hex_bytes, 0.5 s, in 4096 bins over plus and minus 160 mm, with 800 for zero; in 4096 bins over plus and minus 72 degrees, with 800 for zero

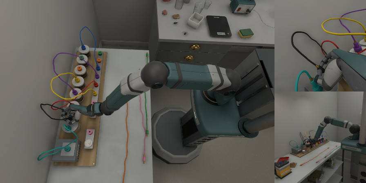R -326 864 240, -68 31 -67, -70 1 71, 2, tips 17 35 105, 19 57 108, 7 45 63. Base. Camera 994, 5 90 44, 100 -6 0

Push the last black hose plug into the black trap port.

7A37FD7B07F07FE805FF7800800800800800800800800800800800800
